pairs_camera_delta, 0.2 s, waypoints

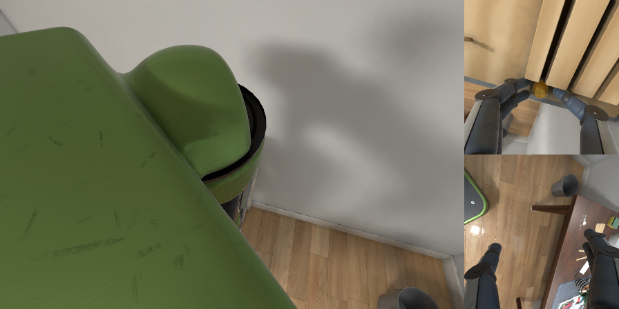R 406 717 579, 43 51 75, 90 -28 -33, 126, tips 0 -75 146, 12 74 147, -12 74 147. L 76 88 1123, 0 61 79, 9 -79 61, 36, tips 0 27 146, 12 -26 147, -12 -26 147. Base. Head 68 55. Camera 998, 0 -58 -82

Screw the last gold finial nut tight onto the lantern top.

R: position x=+0 y=+0 z=+0 index index_x=+0 index_y=+0 index_z=+0 middle middle_x=+0 middle_y=+0 middle_z=+0 | L: position x=+0 y=+0 z=+0 grip=-5 thumb thumb_x=+0 thumb_y=-4 thumb_z=+0 index index_x=+0 index_y=+4 index_z=+0 middle middle_x=+0 middle_y=+5 middle_z=+0 | base forward=+0 left=+0 turn_left=+0.0
